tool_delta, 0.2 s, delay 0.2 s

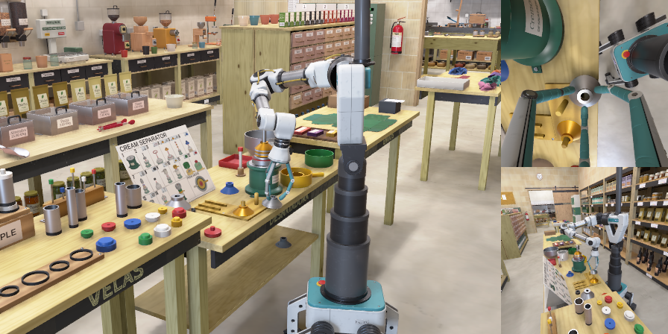R 88 730 2009, -14 99 0, 45 7 -89, 45, tips 0 -29 199, 25 15 200, -25 14 199. Base. Camera 773, 0 29 96, 100 0 0

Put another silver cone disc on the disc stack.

R500500500500500500485t500504499i494496498m506497499 B500500500
